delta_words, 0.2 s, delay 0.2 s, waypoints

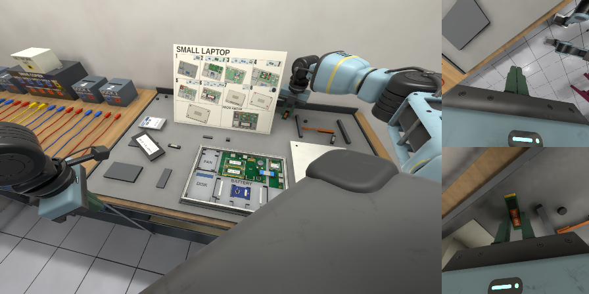R 305 449 583, -1 100 0, 87 1 -50, 21. L -303 379 133, 0 100 0, 53 0 -85, 0. Base. Head -32 50. Camera 474, 0 77 64, 100 0 0

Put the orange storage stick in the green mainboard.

R down 3 ccw 1 close 2 L right 1 away 1 tipaway 0 open 5 B500500500 E501500
